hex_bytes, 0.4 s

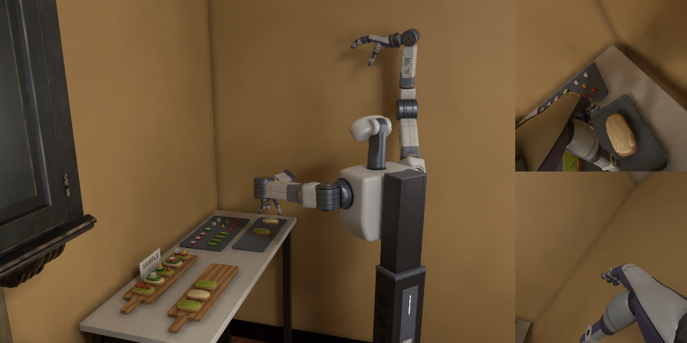R 480 4 2112, -60 73 35, -61 -69 40, 96, tips 15 -12 123, 21 106 124, 4 106 125, -13 107 122, -28 104 102. L 44 802 2226, 1 100 -1, 96 -1 -27, 66, tips 15 8 124, 15 -101 125, 6 -43 74, -10 -40 66, -21 -39 59. Base. Camera 871, -1 25 97, 100 2 0

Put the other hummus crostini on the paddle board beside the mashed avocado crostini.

80080080080080080000080080080080080080080080080080080080080080080083280881A800800800511800800800800800800800800800800800800800800800800800800
